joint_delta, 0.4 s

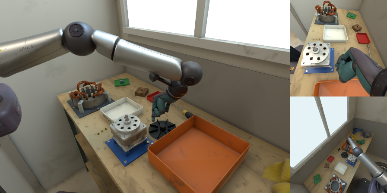R joints 21 81 -43 37 -120 -100 75, 551 -264 949, -45 -4 -89, 36 90 -23, 0, tips 21 45 80, 18 48 125, 6 44 75, -10 41 66, -22 39 59. Torso joints 798. Base. Camera 221 -652 1360, 51 69 -51, 78 -62 -5

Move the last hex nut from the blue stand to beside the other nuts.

R506571505475511541488500t500500500i500500500m500500500r500500500l500500500 B500500500
